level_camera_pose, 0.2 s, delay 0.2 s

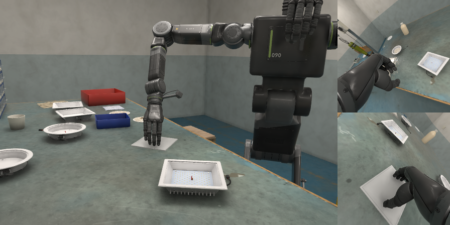R -41 345 1038, 0 100 -2, 0 -2 -100, 82, tips 16 -2 125, 21 95 125, 4 95 125, -12 96 122, -28 97 106. L 322 -40 731, -11 99 -8, 46 12 88, 27, tips 15 -26 124, 21 -68 125, 4 -67 125, -12 -68 122, -28 -70 109. Camera 363, 0 22 98, 100 -1 0
R490586510500600498500498400082t500500500i500500500m500500500r500500500l500500500 L581490433489599492546512588027t500500500i500500500m500500500r500500500l500500500

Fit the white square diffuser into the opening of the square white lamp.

R491587510500600499500499400045t500528500i500485501m500495500
